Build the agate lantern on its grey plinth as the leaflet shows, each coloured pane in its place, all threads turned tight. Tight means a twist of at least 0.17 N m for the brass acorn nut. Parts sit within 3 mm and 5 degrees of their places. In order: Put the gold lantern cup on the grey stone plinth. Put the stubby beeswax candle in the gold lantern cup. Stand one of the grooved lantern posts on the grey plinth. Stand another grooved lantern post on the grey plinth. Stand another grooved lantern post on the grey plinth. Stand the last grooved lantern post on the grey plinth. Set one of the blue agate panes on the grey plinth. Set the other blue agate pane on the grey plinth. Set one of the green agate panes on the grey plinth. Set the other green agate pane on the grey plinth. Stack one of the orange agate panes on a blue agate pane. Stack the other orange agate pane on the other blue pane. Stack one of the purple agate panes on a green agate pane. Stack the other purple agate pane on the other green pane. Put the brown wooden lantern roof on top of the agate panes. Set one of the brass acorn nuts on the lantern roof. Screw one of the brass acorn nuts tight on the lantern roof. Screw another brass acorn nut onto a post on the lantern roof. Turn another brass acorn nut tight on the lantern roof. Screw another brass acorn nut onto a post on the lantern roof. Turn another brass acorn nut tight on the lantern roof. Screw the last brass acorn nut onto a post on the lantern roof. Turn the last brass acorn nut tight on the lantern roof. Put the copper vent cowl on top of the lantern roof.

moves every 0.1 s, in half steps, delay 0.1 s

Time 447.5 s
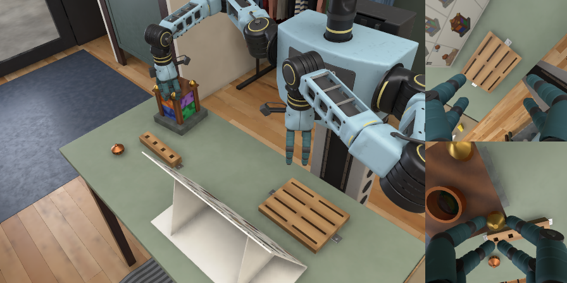C543 R445683512498600499554500416026t519479630i519521631m481509628r481491627e502621565 L538662416500600500517500599079t519548631i519452631m481452631r481548631e574619350

R523498488502340500500t500500501i500500501m500509502r500491502
R527500492502340500500m500510503r500491503
R528498497500340500500t500499500i500501500r500493502e512506505
R528498502500340500500m500505502r500495502
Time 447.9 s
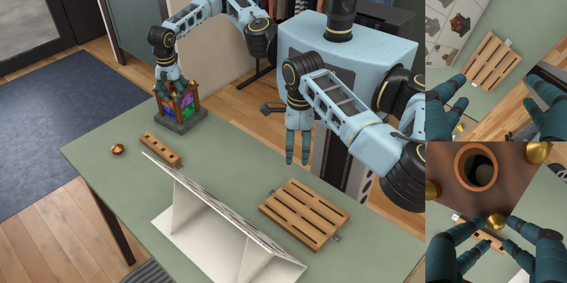C543 R449683510500600499599500489026t519479631i519521631m481518630r481483630e502622565 L538662416500600500517500599079t519548631i519452631m481452631r481548631e574619350

R525498508500340500500
R523498514500340500500
R519500516500338500500e518504506
R514500519500338500500e518506506
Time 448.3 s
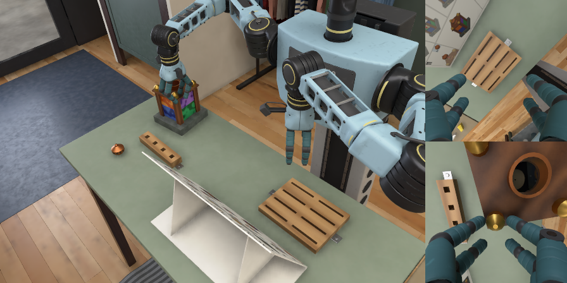C543 R452683511501600499571500571027t519479631i519521631m481521631r481479631e505622566 L538662416500600500517500599079t519548631i519452631m481452631r481548631e574619350

R510500521500338500500e518504506
R506500523500340500500e516506505
R502498522500348500500
R500498518500390500500
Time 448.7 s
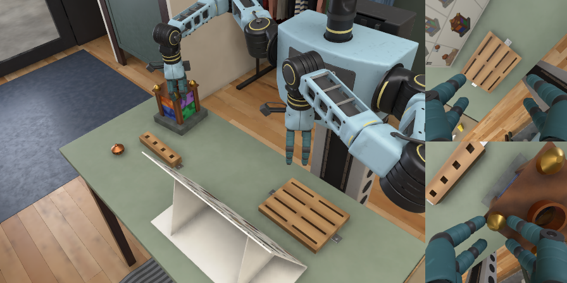C543 R453683514502600500489500599027t519479631i519522631m481521631r481479631e508623567 L538662416500600500517500599079t519548631i519452631m481452631r481548631e574619350

R501498510500438500500
R502498504500474500500
hold
hold
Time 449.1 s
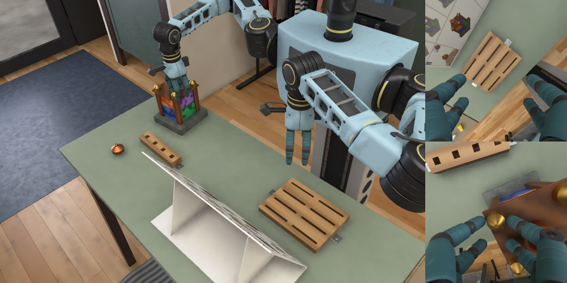C543 R453683516502600501453500589027t519479631i519522631m481521631r481479631e509623567 L538662416500600500517500599079t519548631i519452631m481452631r481548631e574619350

hold
Rt500504500i500496500m500495500r500505500
hold
Rt500504500i500496500m500495500
Rt500499500i500499500m500499500r500501500
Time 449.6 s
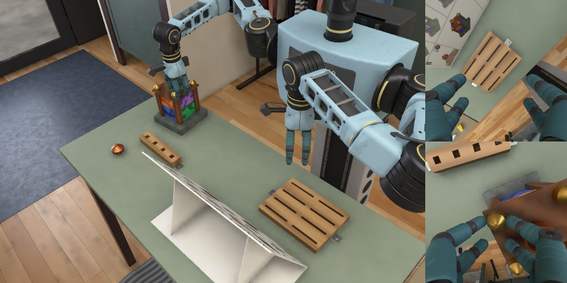C543 R453683516502600501453500588022t519481631i519519631m481517631r481483631e509623567 L538662416500600500517500599079t519548631i519452631m481452631r481548631e574619350

Rt500505498i500492497m500492497r500507497
Rt500510496i500484494m500485494r500515494
R502500498500508500500t500514495i500479491m500481491r500519491
R505498492500550500500m500486493r500514493
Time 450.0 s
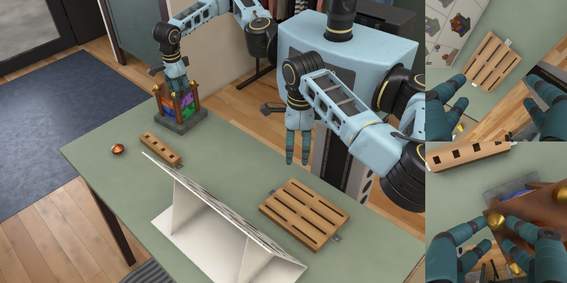C543 R453683516502600501453500588020t519482630i519518630m481511629r481488629e509623567 L538662416500600500517500599079t519548631i519452631m481452631r481548631e574619350

R505498486500598500500t500513496i500480492r500510496e492498497
R504498480500634500500m500491496r500509496e492500499
R502498478500650500500t500513495e484502495
R496498478500658500500e484500497
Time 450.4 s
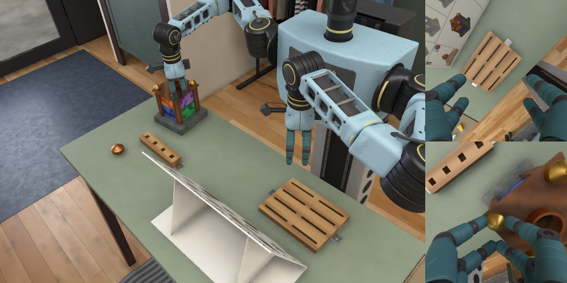C543 R453683514502600500493500600018t518483630i519517630m481506627r481494627e508622567 L538662416500600500517500599079t519548631i519452631m481452631r481548631e574619350

R492498479500660500500e480500494
R488498481500660500500e477500492
R483498484500660500500e478502494
R481498490500660500500
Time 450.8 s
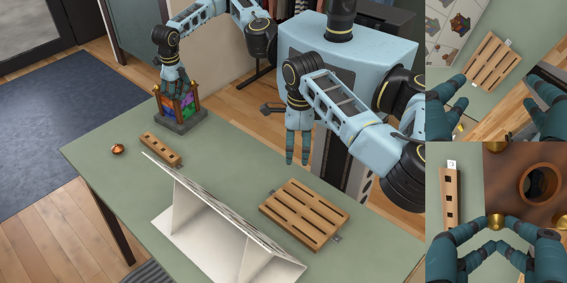C543 R452683511501600498579500561018t518483630i519517630m481506627r481494627e504622566 L538662416500600500517500599079t519548631i519452631m481452631r481548631e574619350

R480498494500662500500
R480498500500662500500
R479498506500662500500e488498495
R483498511500660500500e494498497
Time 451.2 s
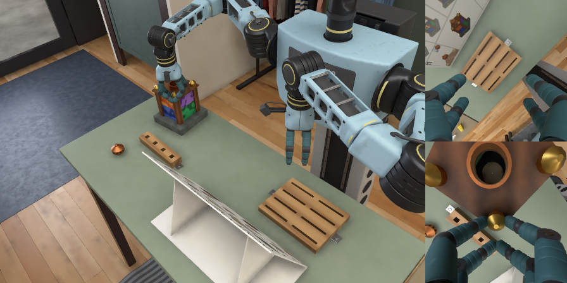C543 R448683510500600498599500487018t518483630i519517630m481506627r481494627e502622565 L538662416500600500517500599079t519548631i519452631m481452631r481548631e574619350

R485498515500660500500e498502500
R488498519502660500500e500496500
R494498522502660500500e506496503
R498498524502660500500e508494503
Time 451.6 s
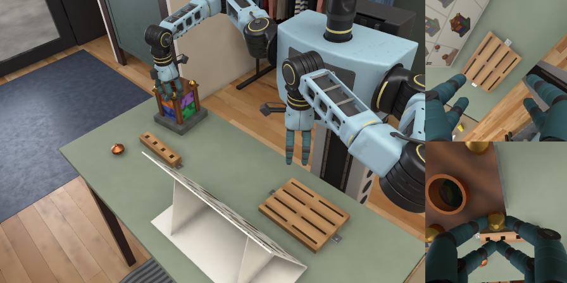C543 R445683512499600499552499415018t518483630i519517630m481506627r481494627e502621565 L538662416500600500517500599079t519548631i519452631m481452631r481548631e574619350

R504496522500652500500e512494503
R505496516500612500500
R505496509500556500500t500510497i500484494m500493497r500507497
R502496496500478500500t500503499i500495498m500498499r500502499
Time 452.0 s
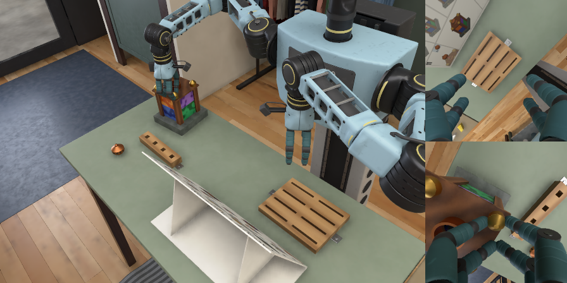C543 R445683516499600500473500404018t518483630i519517630m481506627r481494627e503621565 L538662416500600500517500599079t519548631i519452631m481452631r481548631e574619350

R501496486500412500500t500499500i500501500m500501500r500499500
R502496478500368500500t500497500i500503500m500503500r500497500e486506497
R506496476500348502500t500497500i500503500m500503500r500497500e488510497
R512498477500342502500e494510499
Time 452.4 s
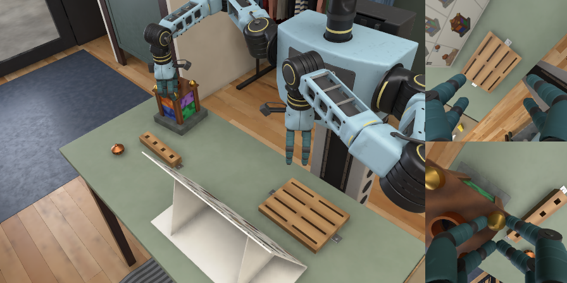C543 R445683514499600500513500401023t518481630i519520631m481508628r481492627e502621565 L538662416500600500517500599079t519548631i519452631m481452631r481548631e574619350

R516498479500340502500e496510500
R520498484500340500500i500499500m500508502r500492502e498506500
R523498486500340500500i500499500m500510503r500490503e500506500
R527498492500340500500i500500501m500510503r500490503e508502503
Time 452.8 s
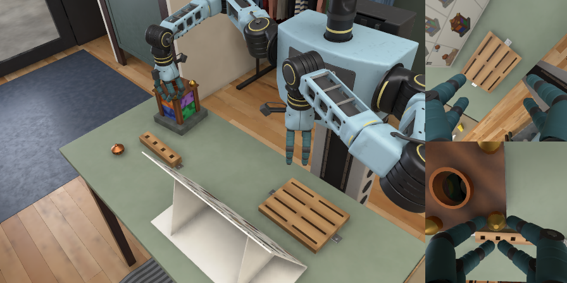C543 R447683510499600498585500448026t518479630i519521631m481512628r481488628e502622565 L538662416500600500517500599079t519548631i519452631m481452631r481548631e574619350

R526498496500340500500i500501500m500507502e512502505
R528498502500340502500r500496501e518500506
R525498508500340502500t500499501e516502503
R523498514500340500500e518504506
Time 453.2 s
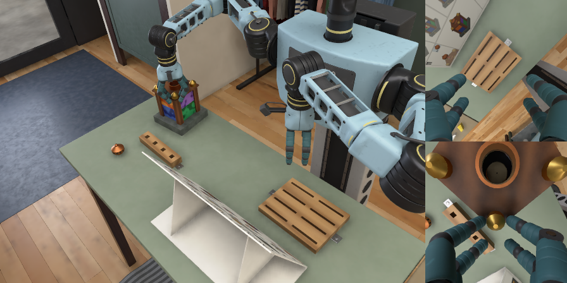C543 R450683510501600498597500523026t518479630i519521631m481520631r481480630e503622565 L538662416500600500517500599079t519548631i519452631m481452631r481548631e574619350

R520500518500338500500m500501500
R516500520500338500500
R510500523500340500500e518502506
R506500523500340500500e512506503
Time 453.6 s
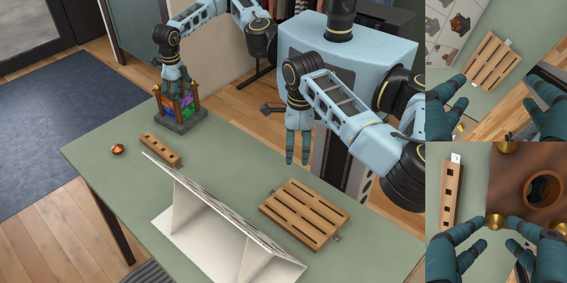C543 R453683512502600499543500590027t518478631i519522631m481521631r481479631e507622566 L538662416500600500517500599079t519548631i519452631m481452631r481548631e574619350

R500500522500348500500
R501498516500390500500
R501498510500436502500
hold
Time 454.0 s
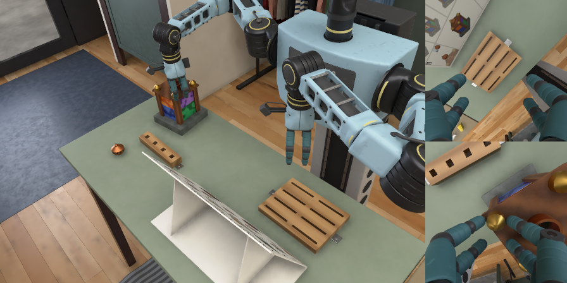C543 R453683516502600500464500593027t518478631i519522631m481521631r481479631e509623567 L538662416500600500517500599079t519548631i519452631m481452631r481548631e574619350

hold
hold
hold
Rt500506499i500496500m500496500r500504500
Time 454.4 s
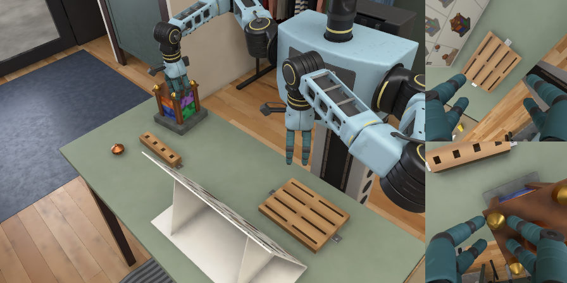C543 R453683516501600500453500588027t518478631i519522631m481521631r481479631e509623567 L538662416500600500517500599079t519548631i519452631m481452631r481548631e574619350

hold
Ri500496500m500496500
Rt500499500i500501500m500496500r500504500
Rt500502499i500496499m500497499r500502499
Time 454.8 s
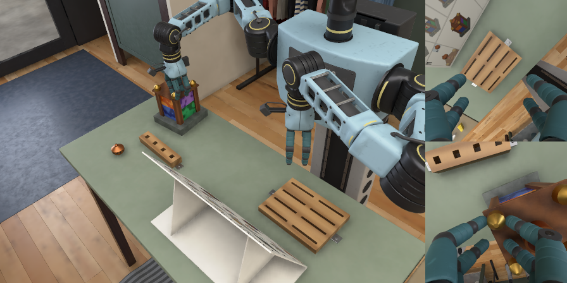C543 R453683516501600500453500588022t518481631i519520631m481518631r481483631e509623567 L538662416500600500517500599079t519548631i519452631m481452631r481548631e574619350

Rt500508497i500488496m500490496r500510496
Rt500514495i500480493m500483493r500516493
Rt500515495i500480492m500483493r500517493
R502498498500508500500t500515495i500480492
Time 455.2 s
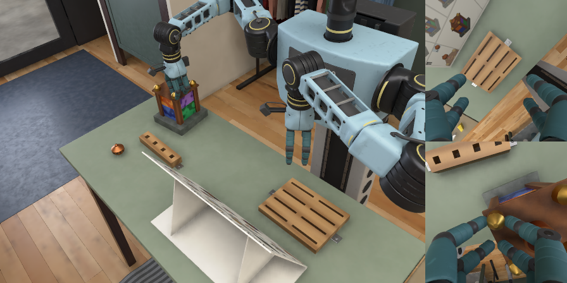C543 R453683516501600500453500588019t518482631i519518631m481507627r481493627e509623567 L538662416500600500517500599079t519548631i519452631m481452631r481548631e574619350

R505498492500550500500
R505498484500598500500e490500497
R504498478500634500500e486500497
R500498476500652500500e480502494
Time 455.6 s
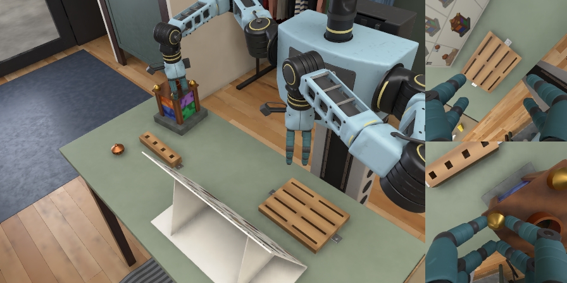C543 R454683515502600500482500598019t518483631i519518631m481506627r481494627e509622567 L538662416500600500517500599079t519548631i519452631m481452631r481548631e574619350

R496498478500658500500e480498494
R492498479500660500500e482500496
R487498483500660500500e482500496
R483498484500660500500e478498494
